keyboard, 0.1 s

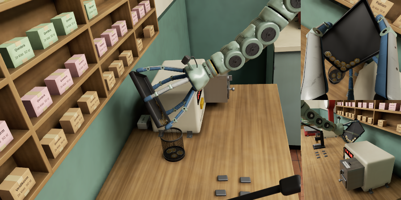R -64 483 858, -92 38 -4, 19 53 83, 169, tips 0 -95 192, 109 -36 186, 52 71 192, -52 72 192, -103 -33 189. Camera 717, -8 49 87, 99 16 0

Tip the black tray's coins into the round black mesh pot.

> d4 r1 s5 i7 q4 l1 x16
